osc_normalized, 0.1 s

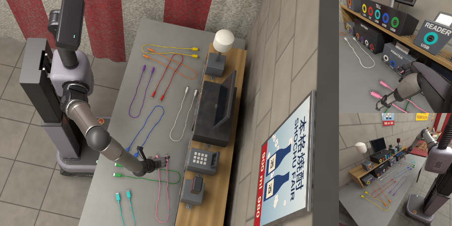R 457 -321 125, -2 48 -88, 100 4 0, 60, tips 13 -10 103, 13 88 104, 5 36 62, -9 33 55. Base. Camera 386 -857 1816, 7 42 -91, 100 0 7

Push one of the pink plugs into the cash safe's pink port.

[0.076, -0.019, -0.101, 0.000, 0.000, 0.000, -0.09, 0.000, 0.017, -0.017, 0.006, -0.024, -0.029, 0.000, 0.000, 0.000, 0.000, 0.000, 0.000, 0.000, 0.000, 0.000]
